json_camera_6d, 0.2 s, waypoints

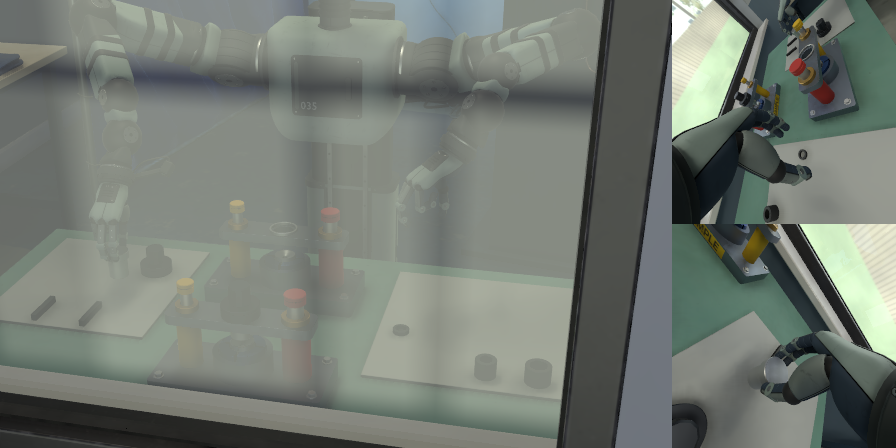R -390 45 1724, 0 91 41, -19 40 -89, 35, tips 13 15 105, 20 62 106, 5 63 105, -8 34 49. L 149 -14 1642, 1 91 41, 92 -17 35, 56, tips 12 -5 105, 20 -73 105, 5 -73 105, -9 -34 55. Base. Camera 844, -1 -91 -42
{"right": {"position": [-0.390, 0.045, 1.724], "rotation": [0.981, 0.078, -0.175, -0.192, 0.403, -0.895], "gripper": 0.035, "thumb": [0.013, 0.015, 0.105], "index": [0.020, 0.062, 0.106], "middle": [0.005, 0.063, 0.105], "ring": [-0.008, 0.034, 0.049]}, "left": {"position": [0.149, -0.014, 1.642], "rotation": [-0.385, -0.377, 0.842, 0.923, -0.167, 0.347], "gripper": 0.056, "thumb": [0.012, -0.005, 0.105], "index": [0.020, -0.073, 0.105], "middle": [0.005, -0.073, 0.105], "ring": [-0.009, -0.034, 0.055]}, "base": [0.000, 0.000, 0.000]}

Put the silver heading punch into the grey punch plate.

{"right": {"position": [-0.372, 0.003, 1.705], "rotation": [0.993, 0.045, -0.105, -0.114, 0.409, -0.906], "gripper": 0.020, "thumb": [0.014, 0.033, 0.101], "index": [0.019, 0.053, 0.104], "middle": [0.005, 0.054, 0.103], "ring": [-0.008, 0.035, 0.048]}, "left": {"position": [0.149, -0.014, 1.643], "rotation": [-0.385, -0.377, 0.842, 0.923, -0.166, 0.348], "gripper": 0.056, "thumb": [0.012, -0.004, 0.105], "index": [0.020, -0.073, 0.105], "middle": [0.005, -0.074, 0.105], "ring": [-0.009, -0.033, 0.055]}, "base": [0.000, 0.000, 0.000]}
